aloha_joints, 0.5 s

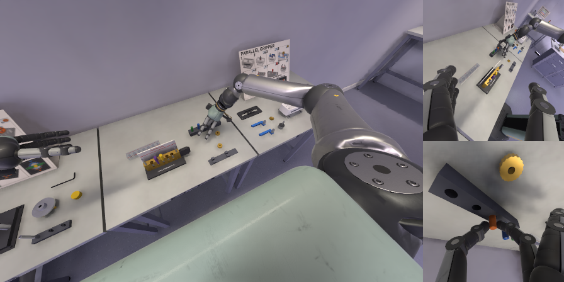R joints 67 53 -80 86 -53 3 -27, 629 -239 51, 28 44 -85, -82 57 3, 10, tips 0 -16 145, 23 100 132, 0 12 147, -23 102 130. L joints 145 81 -146 115 -32 39 -173, 510 248 308, 25 -81 -52, -78 -49 39, 126, tips 0 76 145, 23 -74 147, 0 -74 147, -23 -74 147. Torso joints 787. Base. Camera 120 -31 653, 52 -25 -82, -43 -90 0
[2.530, 1.417, -2.546, 2.006, -0.560, 0.680, -3.019, 1.00, 0.000, 0.076, 0.145, 0.023, -0.074, 0.147, 0.000, -0.074, 0.147, -0.023, -0.074, 0.147, 1.177, 0.932, -1.390, 1.501, -0.926, 0.048, -0.469, 0.08, 0.000, -0.016, 0.145, 0.023, 0.100, 0.132, 0.000, 0.012, 0.147, -0.023, 0.102, 0.130, 0.787, 0.000, 0.000, 0.000]

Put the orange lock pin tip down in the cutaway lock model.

[2.532, 1.419, -2.546, 2.007, -0.562, 0.680, -3.020, 1.00, 0.000, 0.076, 0.145, 0.023, -0.074, 0.147, 0.000, -0.074, 0.147, -0.023, -0.074, 0.147, 1.225, 0.952, -1.359, 1.566, -0.993, 0.042, -0.410, 0.00, 0.000, -0.005, 0.140, 0.023, 0.091, 0.139, 0.000, -0.004, 0.139, -0.023, 0.089, 0.140, 0.787, 0.000, 0.000, 0.000]
